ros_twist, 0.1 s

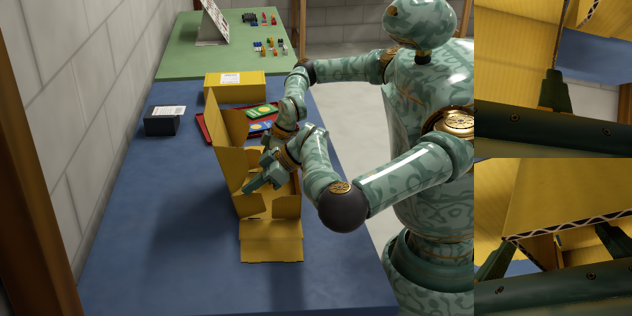R 521 -125 18, 41 0 -91, 0 100 0, 109. L 564 115 97, 76 -2 -65, 2 100 0, 0. Base. Camera 523 1128 768, 5 -87 -50, -100 -4 -5

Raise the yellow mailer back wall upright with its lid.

right_twist: {linear: {x: 0.000, y: 0.000, z: 0.000}, angular: {x: 0.00, y: 0.00, z: 0.00}}
right_gripper: {position: 0.110}
left_twist: {linear: {x: 0.000, y: 0.000, z: 0.000}, angular: {x: 0.00, y: 0.00, z: 0.00}}
left_gripper: {position: 0.000}
cmd_vel: {linear: {x: 0.000, y: 0.000}, angular: {z: 0.00}}
